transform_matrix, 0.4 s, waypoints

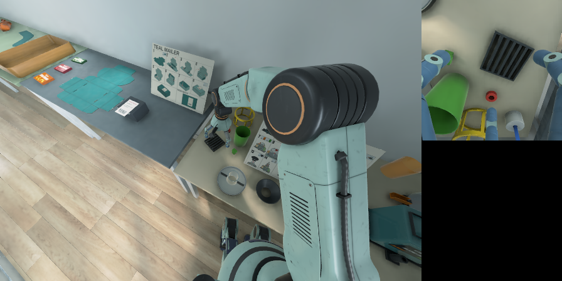R 453 272 860, -1 0 -100, 72 70 -1, 120, tips 0 -68 147, 59 34 147, -59 34 147. Base. Camera 42 226 1462, 52 12 -85, 23 -97 0
matrix: -0.697 0.717 -0.009 0.453 0.717 0.697 -0.005 0.272 0.003 -0.010 -1.000 0.860; gripper: 0.120; thumb: 0.000 -0.068 0.147; index: 0.059 0.034 0.147; middle: -0.059 0.034 0.147
base: 0.000 0.000 0.000

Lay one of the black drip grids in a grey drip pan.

matrix: -0.780 0.626 -0.003 0.464 0.626 0.780 0.000 0.303 0.002 -0.002 -1.000 0.811; thumb: 0.000 -0.067 0.147; middle: -0.059 0.033 0.147
